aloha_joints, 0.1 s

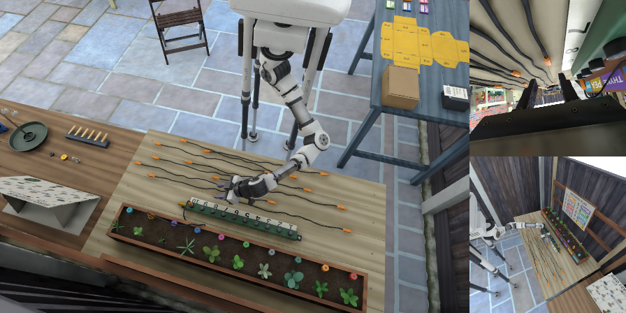R joints -61 57 85 102 -99 -70 -123, 728 -114 54, 1 -77 -63, 100 1 0, 42. Torso joints 662. Base. Camera 1146 114 1151, -48 -16 -86, -29 96 -2
[-1.057, 0.999, 1.485, 1.772, -1.732, -1.214, -2.155, 0.39, 0.662, 0.000, 0.000, 0.000]

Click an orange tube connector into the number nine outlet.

[-1.037, 1.021, 1.497, 1.768, -1.697, -1.212, -2.184, 0.29, 0.662, 0.000, 0.000, 0.000]
